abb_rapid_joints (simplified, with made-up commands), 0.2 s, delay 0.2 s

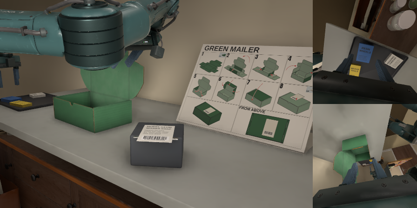R joints 81 64 -68 92 127 -82 -61, 471 -237 1084, -1 71 -70, -100 -1 1, 44. L joints 96 78 -102 86 92 -84 -71, 436 506 944, 1 -1 -100, 98 19 1, 66. Torso joints 398. Base. Camera -47 -865 1159, 70 67 -23, 69 -72 0
T_ROB_R: MoveAbsJ [81.4,63.7,-68.1,91.5,126.8,-82.5,-60.9], v10, fine, tool0;
T_ROB_R: g_MoveTo 43.9;
T_ROB_L: MoveAbsJ [96.5,77.9,-101.6,85.7,92.3,-84.0,-71.4], v10, fine, tool0;
T_ROB_L: g_MoveTo 66.0;
Set_torso [397.7];
Set_base [0.0,0.0,0.0];

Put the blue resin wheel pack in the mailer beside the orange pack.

T_ROB_L: MoveAbsJ [88.8,76.3,-103.5,84.1,91.8,-74.6,-71.4], v200, fine, tool0;
T_ROB_L: g_MoveTo 41.0;
Set_base [0.1,-0.2,0.0];
